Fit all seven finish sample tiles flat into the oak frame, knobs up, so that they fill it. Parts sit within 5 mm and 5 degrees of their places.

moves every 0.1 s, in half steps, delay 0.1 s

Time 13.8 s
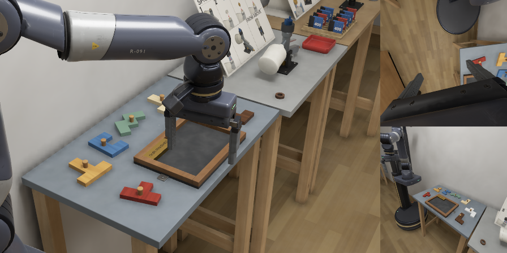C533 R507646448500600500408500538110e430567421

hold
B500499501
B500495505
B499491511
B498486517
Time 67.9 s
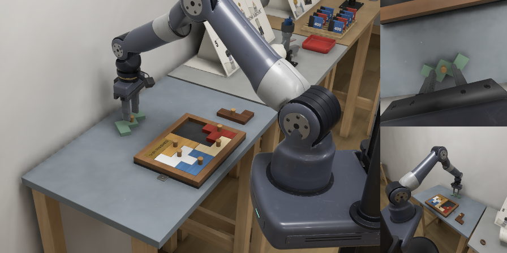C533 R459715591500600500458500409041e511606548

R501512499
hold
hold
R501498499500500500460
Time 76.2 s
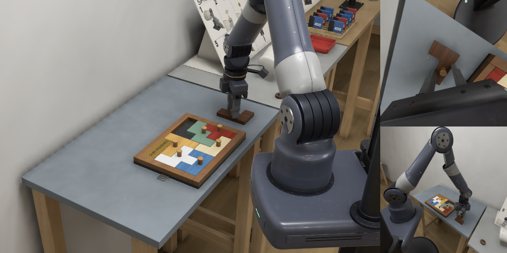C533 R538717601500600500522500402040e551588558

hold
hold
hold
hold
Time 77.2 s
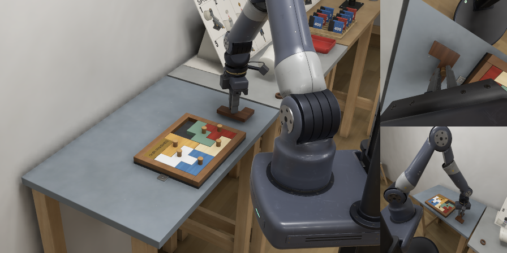C533 R538712601499600500520501402015e552584553

R453446474499552499500
R439456466500570500500
R427472460500582500500
R421486455499590501500
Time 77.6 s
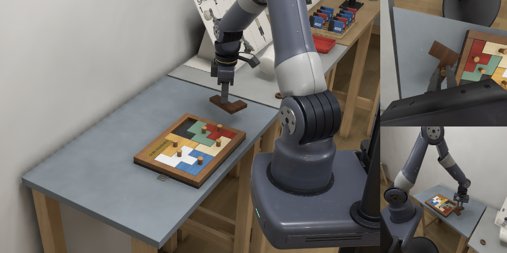C533 R526702595500600501476501403015e548579544

R420494456499592501500
R423498456499592501500
R428502459499584501500
R436506463499576501500
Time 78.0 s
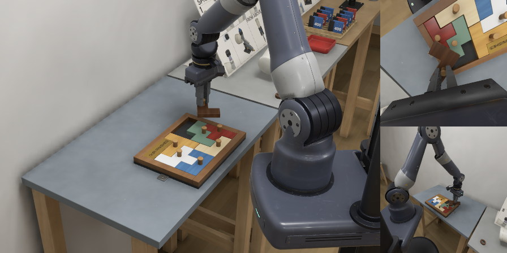C533 R509701586500600500420500440015e540579539

R451512473500558500500
R467520482500540500500
R484530490500520503500
R497534497
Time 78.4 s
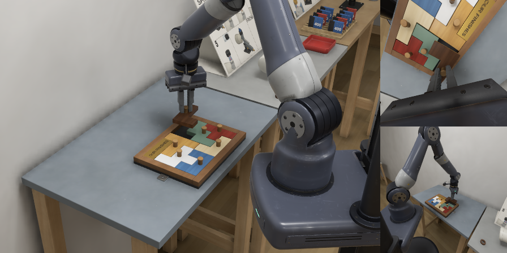C533 R499704580500600500403500475015e535582540

R501528499500500500500
R501520499
hold
R503502500
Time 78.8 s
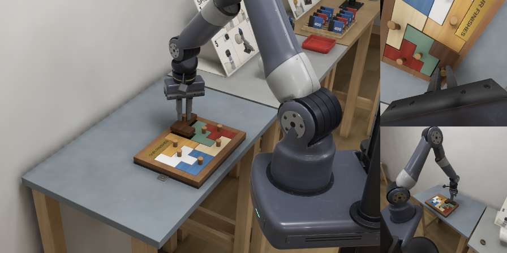C533 R499710580500600500403500476015e533584542

hold
hold
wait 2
R500502500
R500504500
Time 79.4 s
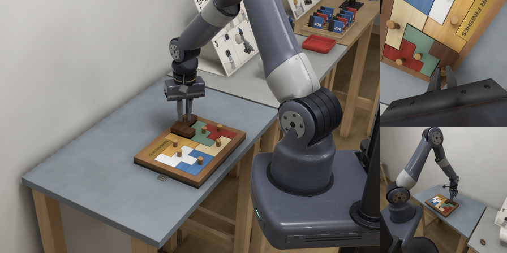C533 R500710580500600500403500476015e532584542

R501508499
R501508499
R501508499
R500508500
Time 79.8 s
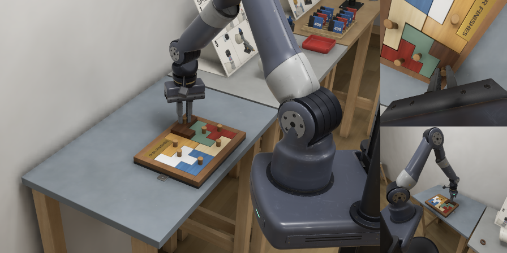C533 R499712580500600500403500476015e532585543

R500510500
R500508500
R501506499
R501504499
